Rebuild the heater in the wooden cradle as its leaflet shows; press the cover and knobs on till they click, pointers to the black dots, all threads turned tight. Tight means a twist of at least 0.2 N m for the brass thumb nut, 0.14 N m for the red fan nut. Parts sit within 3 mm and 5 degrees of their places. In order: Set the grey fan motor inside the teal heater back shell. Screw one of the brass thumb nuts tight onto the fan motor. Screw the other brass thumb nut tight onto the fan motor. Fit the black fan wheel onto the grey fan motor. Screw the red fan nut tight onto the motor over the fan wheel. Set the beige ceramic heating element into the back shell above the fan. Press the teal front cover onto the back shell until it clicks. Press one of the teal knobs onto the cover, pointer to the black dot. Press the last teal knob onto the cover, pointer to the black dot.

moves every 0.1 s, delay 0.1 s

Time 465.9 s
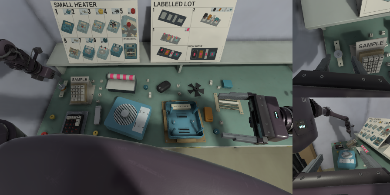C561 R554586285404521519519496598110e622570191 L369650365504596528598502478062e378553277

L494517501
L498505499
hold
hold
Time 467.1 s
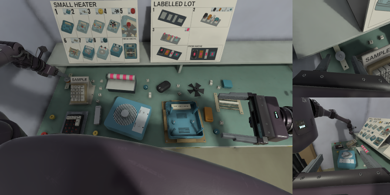C561 R554586285404521519519496598110e622570191 L370654379519591537589500455062e384559288

hold
hold
hold
L501511501
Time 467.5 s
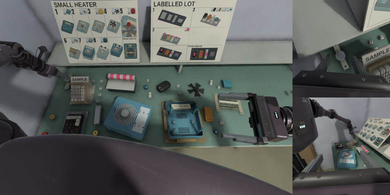C561 R554586285404521519519495598110e622570191 L370654379519591538590500455062e384559289

L502522503e511510513
L503527504e514513515
L502524504501499500500
L501520501
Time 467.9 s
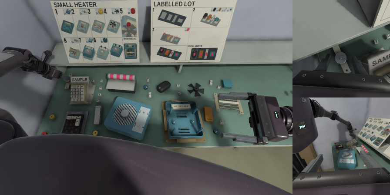C561 R554586285404521519519496598110e622570191 L370665381519591538590500456062e389564294

L500514499
L500509499
L500506499500500500500
hold
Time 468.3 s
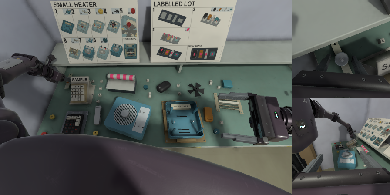C561 R554586285404521519519495598110e622570191 L370670382519591538590500456062e392568296

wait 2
L501498498500500500460
L501498498500500500460
L501499499500500500460
hold
